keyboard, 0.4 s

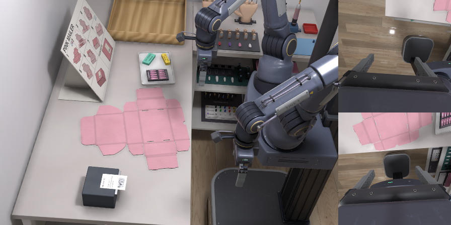R 177 1097 1315, 0 100 0, 3 0 100, 110. L 276 1139 911, 0 100 0, 3 0 100, 110. Base. Camera 1393, 4 71 71, 100 -5 0

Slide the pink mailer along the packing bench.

B 37 -24 8.9
